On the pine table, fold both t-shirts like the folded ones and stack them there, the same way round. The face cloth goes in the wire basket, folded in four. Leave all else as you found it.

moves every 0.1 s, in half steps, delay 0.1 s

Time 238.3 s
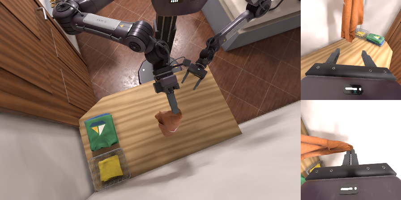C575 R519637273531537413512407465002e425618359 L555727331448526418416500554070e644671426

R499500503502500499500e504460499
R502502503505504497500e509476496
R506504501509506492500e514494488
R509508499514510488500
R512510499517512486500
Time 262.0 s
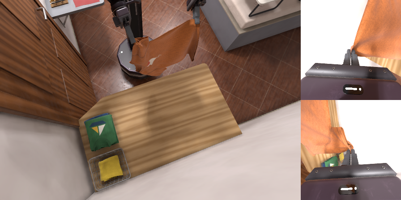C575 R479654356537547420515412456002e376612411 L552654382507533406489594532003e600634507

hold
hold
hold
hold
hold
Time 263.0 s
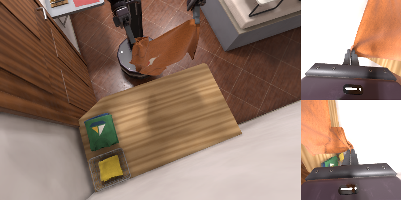C575 R479654356537547420515412456002e376612411 L552654382507533406489594532003e600634507

hold
hold
hold
hold
hold
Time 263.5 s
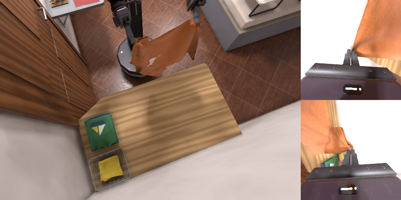C575 R479654356537547420515412456002e376612411 L552654382507533406489594532003e600634507

hold
hold
R494502513503500501500 L496502515503500501500
R489506527506500501500 L493508529506498501500
R484512537508500504500 L489516541511496502500
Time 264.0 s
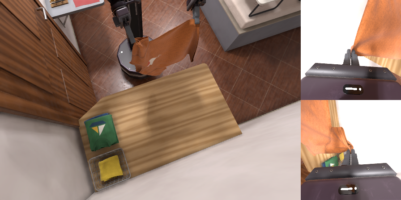C575 R479655357537548420516412455002e376612411 L552655383507534406489594533003e600634507

R481518544511500505500 L488522547514496503500
R482522541511500505500 L490526543514496503500
R486526533512500507500 L493532536515496504500
R488530525512498507500 L494536528515496504500
R489536519512498507500 L494540521516498502500
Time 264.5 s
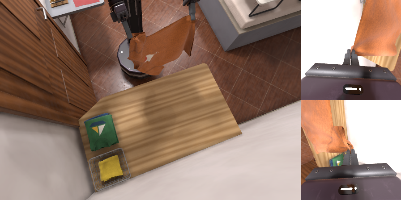C575 R474660367535556425519417447002e375612411 L549661394509545411484589543003e600633510

R491540518509498506500 L493544519516498502500
R492542517509496506500 L495546518514498503500
R491544516509496506500e497506499 L498550518514496503500
R491546516509498506500 L498552518517496503500
R492548513509498506500 L496554515517498503500
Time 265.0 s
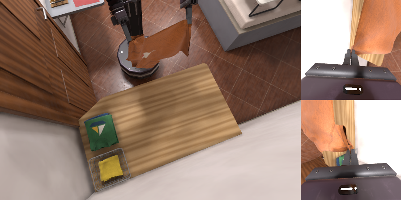C575 R472672371534565432526424440002e374615411 L548674398510557418481582555003e600635507

R495550511510496508500 L498556511514498503500
R494552509510496508500 L497554509514498503500
R495550511509498506500 L498552511514498503500
R496548508509498506500 L498552511514498503500
R496548508509496506500 L498552508514498503500e493512478
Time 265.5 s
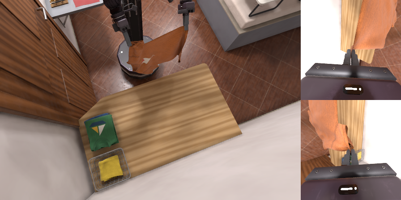C575 R471686374531573439532432434002e375619411 L548689401510568428477572565003e599640504

R496546508509496506500 L498550508514498503500
R496546508511498505500 L497548507513498501500
R497548507511498505500e513508491 L500552507513498501500
R497548507508498504500e514508493 L499552506512498504500
R496548505508498504500 L499550506512498504500
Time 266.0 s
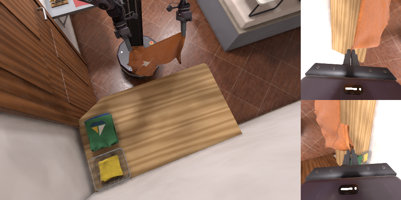C575 R470700375528580447537440429002e377622409 L548704402510577437475563573003e597644500

R497548507509498506500 L498550508513500501500
R497548507509498506500 L498550508513500501500
R496550505509498506500 L499550506511498502500
R498550504509498506500 L499550506511498502500
R498550504509498506500 L498550504512498504500
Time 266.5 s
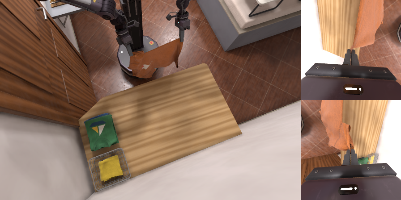C575 R469714376524585454541448425002e381627407 L548719404509584447472554580003e595649496

R498550504509496503500 L501552504514498503500
R498548504509496503500e521510491 L501550504513498501500
R498538504508498504500 L498538504508500502500
R498526501 L499526503506500501500
R499514503501500502500 L499512503
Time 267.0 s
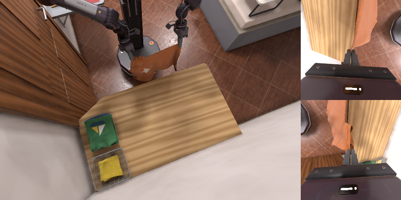C575 R469727376521590462546456422002e386630405 L547732404508590456470544585003e592654492

R499502503 L499502503503500501500
hold
hold
hold
hold
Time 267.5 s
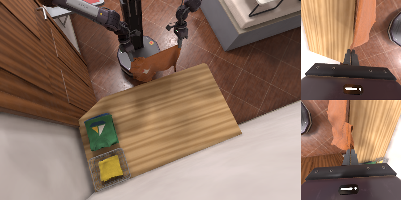C575 R469729376520590462546457422002e387631404 L547734404507591458470542586003e591655491

hold
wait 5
R498502501 L499504503
R499514503e503516498 L499514503e501512494
R499530503e503532498 L499528503e501528494
R499542503e503542498 L499542503e499540496
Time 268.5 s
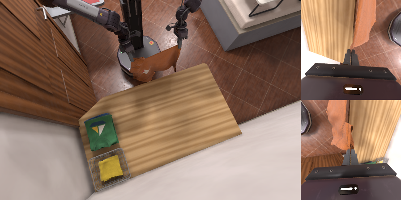C575 R469731376521590462546457422002e387633404 L547736404507591458470542586003e591656491

R498550501e504546499 L498552501e496546498
R497544502e503542498 L498542501e498542497
R499536503e502540499 L499536503e501540497
R499536503e502542499 L499538503e499542498
R498540504e503540498 L499540503e498542497
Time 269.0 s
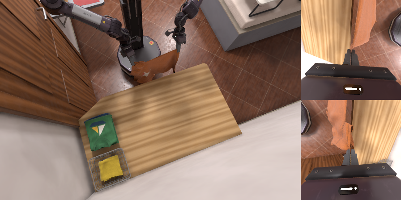C575 R469743376521590462546457422002e387644404 L547748404507591458470542586003e591667491

R498538501e503538498 L498536501e499540496
R500536500e503540498 L498536501e499540496
R498530501e502538499 L499530503e501538497
R499516503e500524500 L499516503e501526497
R499502503 Le501510497
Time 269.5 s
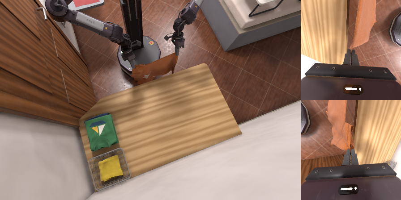C575 R469754376520590462546457422002e387655404 L547759404507591458470542586003e591678491

hold
hold
hold
hold
B501500500
B506500500
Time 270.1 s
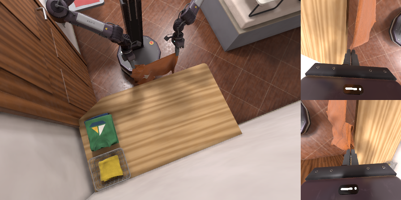C575 R469754376520590462546457422002e386656405 L547759404507591458470542586003e591679491

B514500500
B522500501
B530501501
B536501501
B541501501
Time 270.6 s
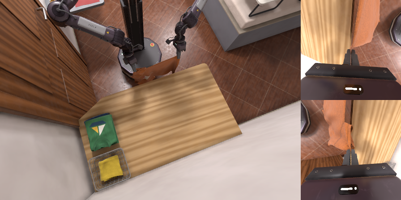C575 R472754368521590462546457422002e390656396 L550759396507591458470542586003e594679482

B544501501
B546501501
L499498503 B546501501
B546501501
B544501501
